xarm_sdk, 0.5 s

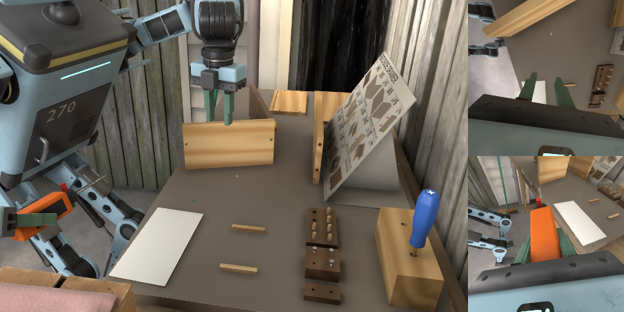R 371 -359 120, 22 86 -46, 95 -8 30, 42. L 555 -7 219, 0 0 -100, 100 -8 0, 36. Base. Camera 939 -737 551, -38 80 -46, 90 43 0
right.set_servo_cartesian([371.2, -358.8, 119.7, 147.3, -56.6, 113.5])
right.set_gripper_position(323)
left.set_servo_cartesian([554.6, -6.7, 218.7, -180.0, 0.1, 85.7])
left.set_gripper_position(278)
base.move(0.0, 0.0, 0.0)

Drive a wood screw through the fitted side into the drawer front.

right.set_servo_cartesian([371.2, -359.3, 120.2, 147.1, -56.8, 113.7])
right.set_gripper_position(247)
left.set_servo_cartesian([554.7, -7.2, 218.6, -179.9, 0.1, 85.6])
base.move(38.7, -33.6, 16.0)
